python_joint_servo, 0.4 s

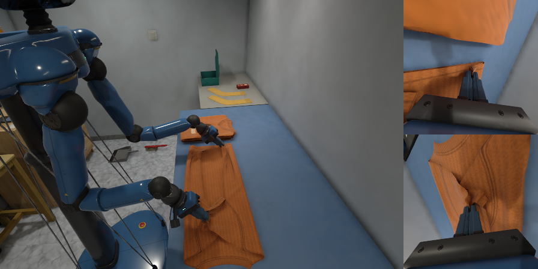R joints 17 -22 128 4 -66 -95, 425 -308 827, 63 -13 -77, -75 16 -64, 3. L joints -5 11 91 5 -59 -98, 649 147 809, 66 -14 -74, 72 -15 68, 4. Torso joints 632. Base. Camera 326 -812 1528, 18 82 -54, 97 -25 -6
right.servo_j([0.297, -0.384, 2.237, 0.063, -1.158, -1.664])
right.gripper.move(0.003)
left.servo_j([-0.089, 0.188, 1.581, 0.095, -1.030, -1.708])
left.gripper.move(0.004)
torso.move(0.632)
base.move(0.000, 0.000, 0.000)

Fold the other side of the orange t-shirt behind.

right.servo_j([0.302, -0.402, 2.249, 0.064, -1.158, -1.670])
right.gripper.move(0.006)
left.servo_j([-0.088, 0.164, 1.610, 0.095, -1.028, -1.709])
left.gripper.move(0.000)
